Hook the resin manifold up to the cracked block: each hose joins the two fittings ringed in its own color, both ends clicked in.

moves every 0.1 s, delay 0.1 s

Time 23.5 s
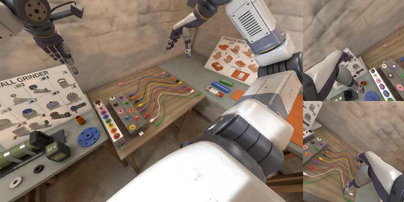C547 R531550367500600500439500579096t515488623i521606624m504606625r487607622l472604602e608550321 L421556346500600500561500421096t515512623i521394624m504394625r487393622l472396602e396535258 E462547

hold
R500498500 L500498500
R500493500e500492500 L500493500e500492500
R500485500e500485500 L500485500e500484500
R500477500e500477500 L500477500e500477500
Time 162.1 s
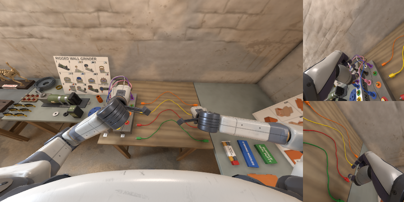C552 R570642317532595501504498600010t515529624i515565625m506543575r490540566l479539559e632583267 L474608328477590536495536407010t515471624i515436626m506456574r490460566l479461560e416623280 E500552

R528517479500501486500 L524532472491495512500e577549447
R526519476499501486500 L523541470491495514500e551530450
R521520475499500485500 L521548470491496515500e529518456
R516520477499500484500 L517552472490497515500e521515454
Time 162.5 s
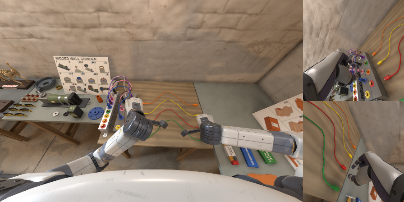C552 R579648309547588500505498600010t515529624i515565625m506543575r490540566l479539559e633584262 L481621318461589525496525403010t515471624i515436626m506456574r490460566l479461560e440638261 E500552

R510520479499500485500 L511554475490497514500e519512447
R506519480499501487500 L508556477489498511500e520510439
R503516483500501491500 L504552479490499508500e513505446
R501513486500500494500 L502548482490500505500
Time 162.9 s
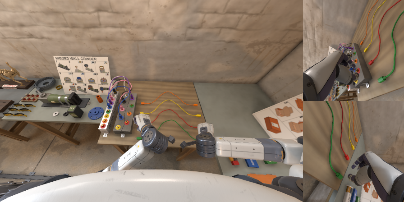C552 R583655300563578499505497600010t515529624i515565625m506543575r490540566l479539559e630591263 L484645307445583510496509400010t515471624i515436626m506456574r490460566l479461560e447642239 E500552

R500510491 L500539486493500503500
R499508494 L499533489495500501500
R499505496 L500523492497500500500
R500503497 L500515494
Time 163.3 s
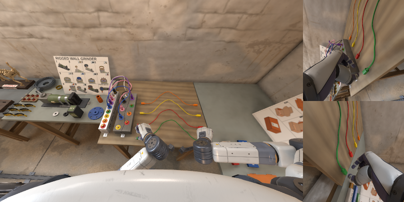C552 R583658298564577499504498600010t515529624i515565625m506543575r490540566l479539559e629593263 L484657302444583504496502400010t515471624i515436626m506456574r490460566l479461560e445642232 E500552

L500508497
L500504499
R500501500 L500502500
hold
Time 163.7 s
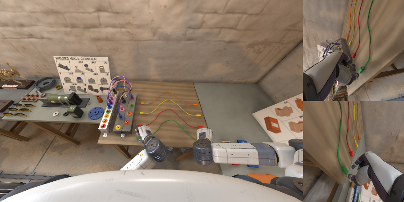C552 R583659297564577499504498600010t515529624i515565625m506543575r490540566l479539559e629593262 L484658302444583504495502400010t515471624i515436626m506456574r490460566l479461560e444641230 E500552

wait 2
R500501500 L500502500
R500503500 L500504500
R500506500500500499500 L501507500
R500509500 L501508500500501500500
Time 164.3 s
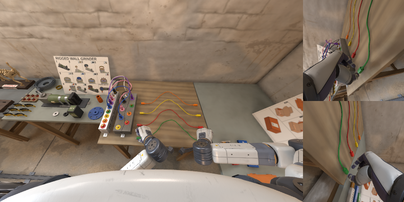C552 R583659297564577499504498600010t515529624i515565625m506543575r490540566l479539559e629594263 L484659302444583504496502400010t515471624i515436626m506456574r490460566l479461560e444641230 E500552

R500511500 L500510500
R500511500 L500511500
R499510500 L500510501
R499508500 L500508501
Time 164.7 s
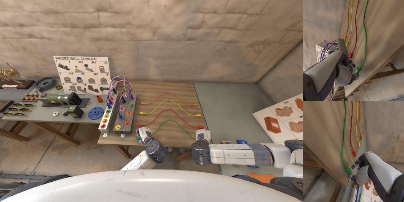C552 R583664298565576499504498600010t515529624i515565625m506543575r490540566l479539559e627596263 L484664302444583504495502400010t515471624i515436626m506456574r490460566l479461560e443641229 E500552

R500506500 L500505500
L500503500
L500502500
hold
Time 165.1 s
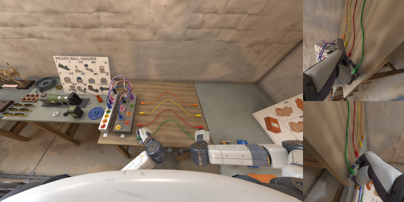C552 R583666298565576499504498600010t515529624i515565625m506543575r490540566l479539559e627597263 L484665302444583504495502400010t515471624i515436626m506456574r490460566l479461560e443641229 E500552

hold
Rt500504500i501495500 Lt500496501i500506500
hold
Rt500504500i501495500 Li501506500
Rt500504500i500495500 Lt501494500i501507500
